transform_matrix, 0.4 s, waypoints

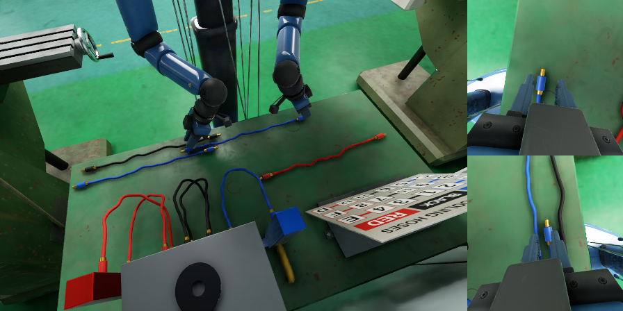R 282 -213 61, 0 -50 -86, -100 -1 1, 20. L 280 229 59, 0 49 -87, 100 -1 0, 36. Base. Camera 723 -163 667, -48 12 -87, 29 96 -4
right matrix: 0.013 -1.000 0.002 0.282 -0.865 -0.013 -0.502 -0.213 0.502 0.005 -0.865 0.061; gripper: 0.020
left matrix: 0.008 1.000 0.004 0.280 0.870 -0.009 0.493 0.229 0.493 0.000 -0.870 0.059; gripper: 0.036
base: 0.000 0.000 0.000

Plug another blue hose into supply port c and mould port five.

right matrix: 0.003 -1.000 0.002 0.278 -0.864 -0.004 -0.504 -0.216 0.504 0.000 -0.864 0.019
left matrix: -0.005 1.000 -0.004 0.275 0.867 0.006 0.498 0.228 0.498 -0.001 -0.867 0.018
base: 0.000 -0.001 0.000
